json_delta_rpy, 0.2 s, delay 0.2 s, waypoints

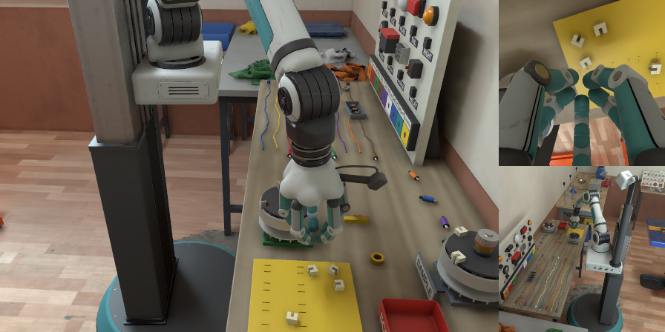R 350 -525 100, 11 2 -99, -96 -27 -11, 17, tips 0 -19 146, 15 -5 145, 9 12 145, -9 12 145, -14 -5 145. Base. Camera 235 -1089 565, 1 86 -51, 100 -1 0

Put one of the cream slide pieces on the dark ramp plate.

{"arm": {"position": {"x": 1.4, "y": -3.9, "z": -18.9}, "rotation": {"roll": 0.8, "pitch": -0.4, "yaw": -5.1}, "grip": 0.14, "thumb": {"thumb_x": 0.0, "thumb_y": -1.2, "thumb_z": 1.3}, "index": {"index_x": 3.1, "index_y": -0.9, "index_z": 1.3}, "middle": {"middle_x": 2.1, "middle_y": 3.8, "middle_z": 2.3}, "ring": {"ring_x": -2.2, "ring_y": 2.9, "ring_z": 2.4}, "little": {"little_x": -3.9, "little_y": -0.6, "little_z": 2.3}}, "base": {"forward": -0.4, "left": 0.4, "turn_left": 0.0}}
